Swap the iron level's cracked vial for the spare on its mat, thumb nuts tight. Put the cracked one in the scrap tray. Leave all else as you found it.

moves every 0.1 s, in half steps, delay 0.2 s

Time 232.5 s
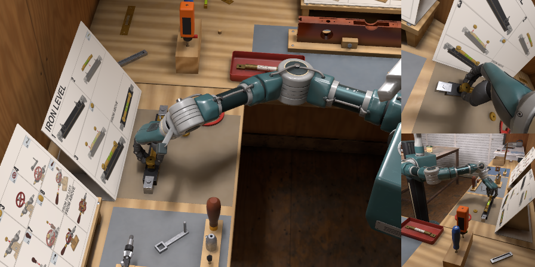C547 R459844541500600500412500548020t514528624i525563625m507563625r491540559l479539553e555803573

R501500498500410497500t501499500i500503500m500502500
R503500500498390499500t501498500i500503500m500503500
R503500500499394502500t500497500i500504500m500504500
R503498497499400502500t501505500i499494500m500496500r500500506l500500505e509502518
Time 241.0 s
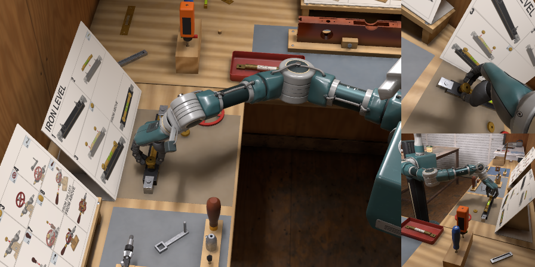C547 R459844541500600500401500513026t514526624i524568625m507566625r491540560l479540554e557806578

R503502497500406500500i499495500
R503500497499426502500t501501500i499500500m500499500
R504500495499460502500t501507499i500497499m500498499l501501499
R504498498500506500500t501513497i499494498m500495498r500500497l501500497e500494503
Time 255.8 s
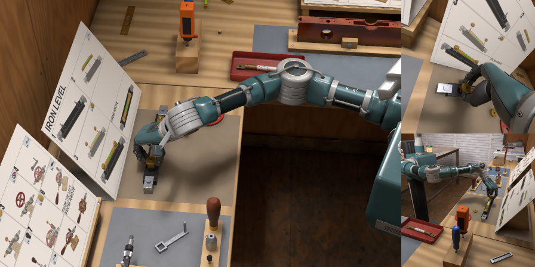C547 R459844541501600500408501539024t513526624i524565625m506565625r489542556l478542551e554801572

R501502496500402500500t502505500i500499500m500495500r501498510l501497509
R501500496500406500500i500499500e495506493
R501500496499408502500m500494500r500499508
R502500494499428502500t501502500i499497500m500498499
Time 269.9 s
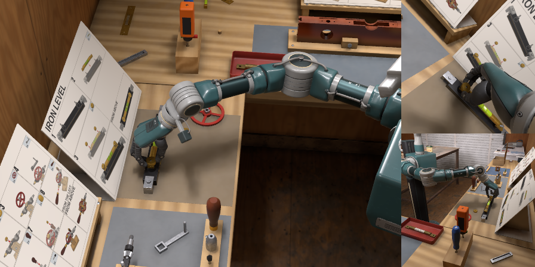C547 R459845541501600500400501491019t514530624i524565625m506563625r490540564l479539557e558803581

Rt504526490r500500497l500500498
Rr500500497l500500498
hold
Rt504525491i498486495m499488495l500500498
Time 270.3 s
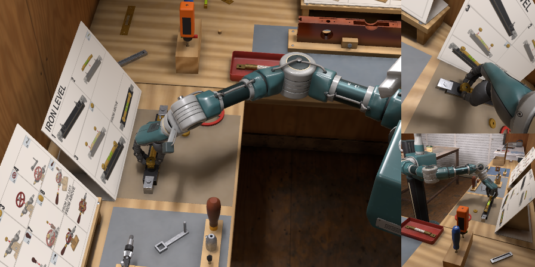C547 R460845541500600500404500529019t514530624i524564625m506563625r491540560l479540554e556800577

R501498498501504498500t502512497i499493498m500494498l500500499
R501498498500508500500t499500500i500501500m501500500r500500501l500500501
R501498498500510500500t500499500m500501500
R501498498500508500500t500499500i500502500m500502500
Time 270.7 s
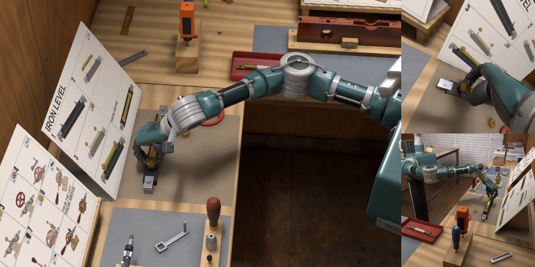C547 R460845541500600500404500529020t515529624i524564625m506563625r491540558l479540552e556800576

R501498498502484501500t500499500i500502500m500502500
R503500497502448501500t500498500i500503500m500503500e514506527
R503500500501420498500t500496500i500504500m500505500r500500502l500500502
R503498500501410498500t501500500i499500500m500501500r500500504l500499506
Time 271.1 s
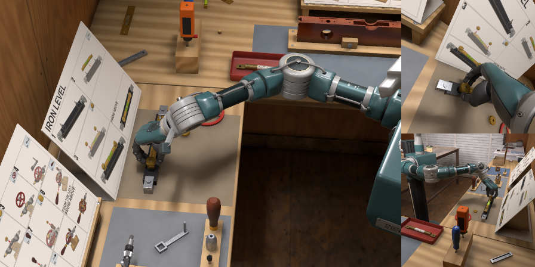C547 R459844541500600500405500531025t514526624i524566626m507565625r491540559l479540553e556800576

R501498498500408500500t501506500i500494500m500495500r499500506
R500500497499408502500t501506500i500494500m500495500
R500500497499428502500t500505500i500499500m500495500
R504500495500462500500t500501500i500497499m500499500
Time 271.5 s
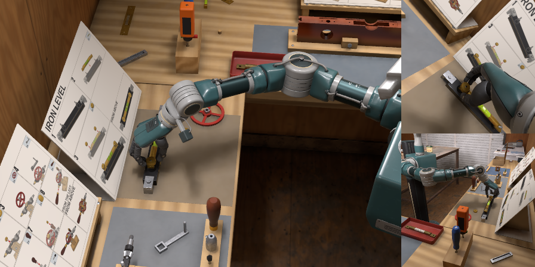C547 R460844541501600501404501473026t515526624i524568626m507567625r490540563l479539558e558804581

R504500495500508500500t501512497i499492498m499496498r500501499l500501499
R503500497500548500500t502520493i498487496m499492496r500500497l501500497e509482518
R503500497500574500500t502523492i498487496m499490496l501501497
R503498497500584500500t504524491i498486496m500489496r500500497
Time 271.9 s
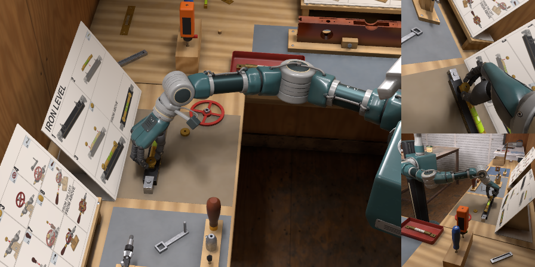C547 R459844541500600500415500447021t515529625i524566626m506564625r490540565l478539559e557807579

R503498497500588500500t504526490i498485495m500488495r500500497l501501498
R501498496502588501500t505526490l500500498
R500498497502568501500r500500497l500500498
R500498497502534501500l500500498
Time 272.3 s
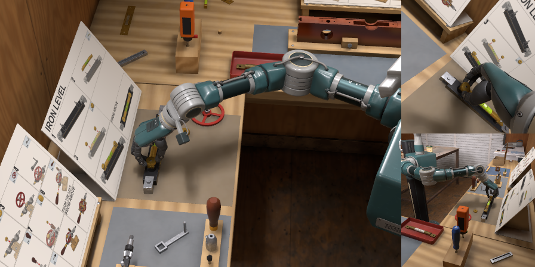C547 R460845541501600500400501499019t514531624i524565626m506563625r490540561l479540556e558801580

R500498497500510500500
Rt506527489r500501498l500501498
hold
Rt504519494i498490497m499492497
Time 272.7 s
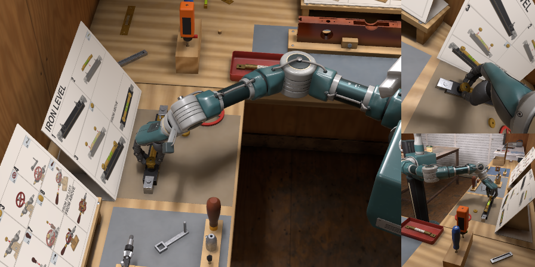C547 R460845541500600500404500529019t513530624i524565625m506563625r490540559l479540553e556799576

R500498497500504500500t501506499i499497499m500497499r500499501l500499501
R500498497500508500500t500499500i500501500m500501500
R501498498500510500500t500499500i500501500m500502500
R501498498500500500500t500499500i500502500m500502500
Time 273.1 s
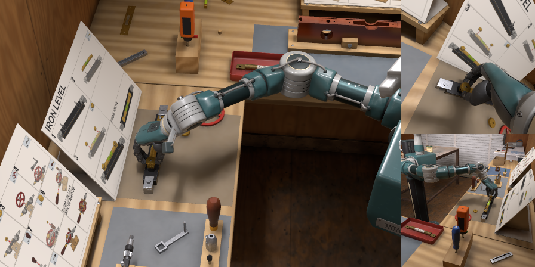C547 R460845541500600500405500530020t513529624i524565625m506563625r490540557l478541552e556799576

R501500498500466500500t500499500i500503500m500502500
R501500498501432498500t501495500i500505500m500505500r500500502l501500501e518514531
R503500500500414500500t502495500i500503500r500500503l501500502
R501498498500410500500t502505500i500495500m500496500r500501507l501499506
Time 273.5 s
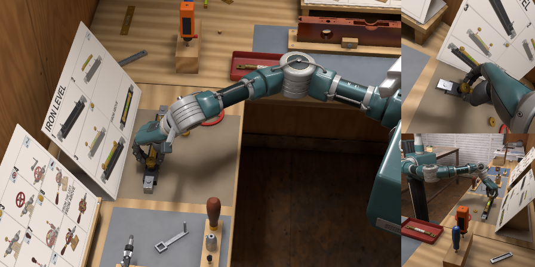C547 R459844540500600500403500526025t513527624i524567625m506566625r490540558l478540553e556800577

R501498498500408500500i500495500m500495500
R501500498499416502500i500494500m500495500
R503500497499444502500t500501500i500498500m501500500
R504500495502482501500t501511497i499492498m500496498r500500499l500501499
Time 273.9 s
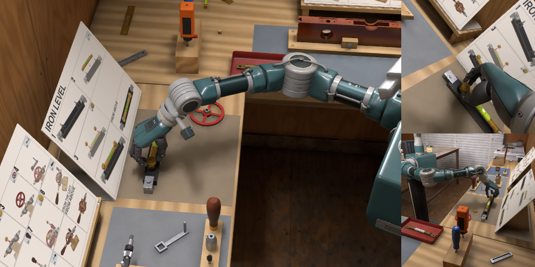C547 R459844541501600500406501466023t515528625i524567626m506565625r490540565l479539558e558805580

R503500497502528501500t502522492i498488496m500491496r500500497l500500498e505486512
R503498497500562500500t503528489i497485495m499487495l501500497
R501498498500582500500r500500497l501500497
R500498497500588500500i497485495m499487495r500500497
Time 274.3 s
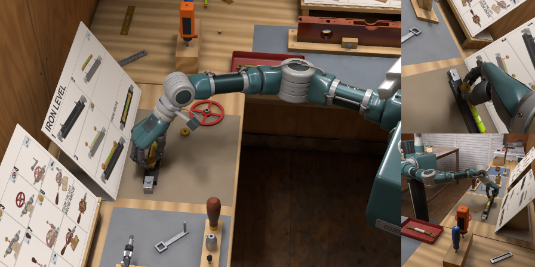C547 R459845541500600500413500451020t515530624i524565625m506564625r490540564l479539558e557806579

R500498497502588501500i498485495r500500497l500500498
R500498497499580502500r500500497l500500498
R500496500499552502500
R500498500500522500500r500501497l500501498
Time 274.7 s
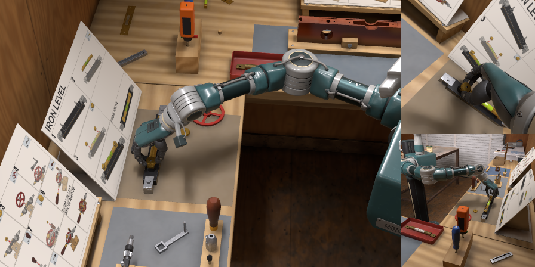C547 R460845541500600500400500506018t515531624i524565625m505563625r490540561l479539555e558800579

hold
hold
R500498500500504500500t503520494i498490497m500492497
R500498500500508500500t501506498i499497499m500498499
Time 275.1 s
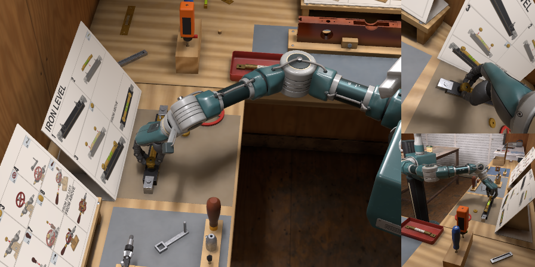C547 R460845541500600500404500529018t514530624i524564625m505563625r490541557l479540553e556799576

R500498500500510500500t500499500i500501500m500501500r500500501
R501498498500504500500t500499500i500501500m500501500
R501498498500470500500t500499500i500502500m500502500
R501498498500434500500t500499500i500503500m500503500e517510533
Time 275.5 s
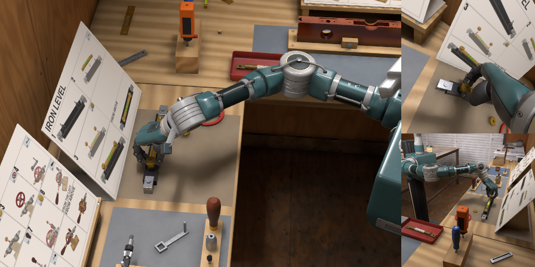C547 R459845541500600500406500533021t514528624i524565625m505564625r491541557l479540552e556798575

R503500500500414500500t501495500i500505500m500506500r500499502l500500502
R503498500500410500500t501501500i499496500m501498500r499499508l500499507
R503500497500408500500
R501500498500414500500t500502500
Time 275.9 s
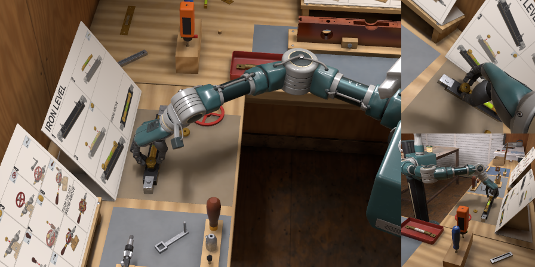C547 R459844541500600500400500498028t514525625i524569625m505567625r491541559l479540553e558800580

R503502497500442500500i500499499m500496500
R504500495500478500500t501507499i499495499m500498500
R504498495500524500500t502518495i499490497m500494497r500501498l501500498
R503498497500558500500t503527491i498485496m500489495r500500497
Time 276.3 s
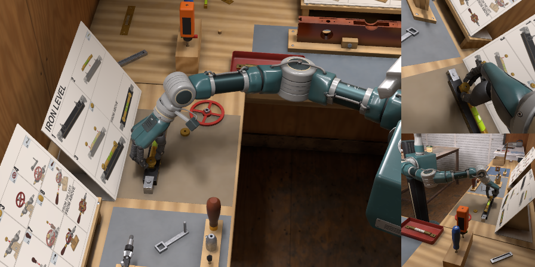C547 R459845541500600500416500446023t515526625i524566626m506564625r490540566l478539559e557806579

R503498497500580500500t503527490i498485495m499488495l501500497e510470513
R503498497502586501500t504527490i497484495m499487495r500500497
R503498497502588501500t505519494i498488497m500491497r500500497l501500498
R500498497500584500500r500500497l500500498
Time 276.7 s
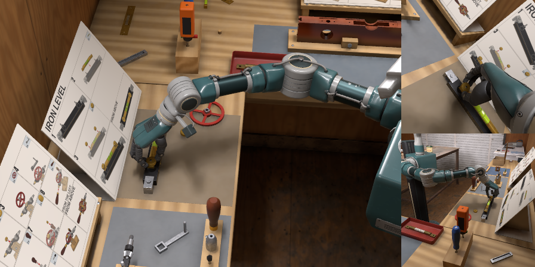C547 R459845541501600500403500475019t513530624i524564625m506563625r490540563l479539557e558803581

R500498497499556502500m500491496r500501497l500500498
R501498498500524500500t507521493i497489496m499490495l500500498
Rt509524492i497488496m499489495r500501497l500501498
Rt509526490i497486495m499488495
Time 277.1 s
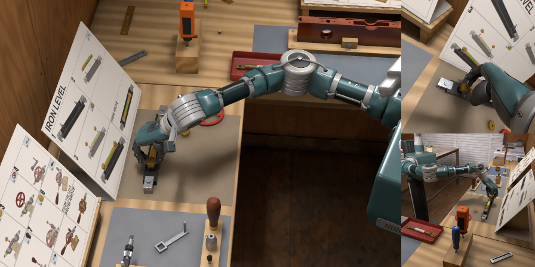C547 R459845541500600500404500527019t511529624i525563626m507563625r490540560l479539554e556798577

Rt509528490r500501498l500501498
R501498498500504500500t505514496i498493498m500494498r500501500l501500500
R501498498500508500500t499500500i499500500m501500500r500500501l500499501
R501498498500510500500t500499500i500501500m500501500
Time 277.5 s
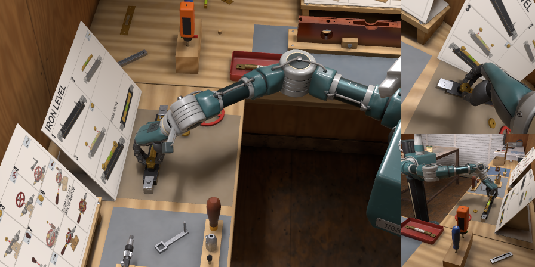C547 R460845541500600500404500529018t512530624i525563626m506562625r490541557l478540552e556798576

R501498498500510500500t501499500i500502500m500502500
R501500498500488500500t501499500i500502500m500502500e502500504
R503500497502450501500t501498500i500502500m500503500
R503500500502422501500t502495500i499505500m500505500r500500502l501500502
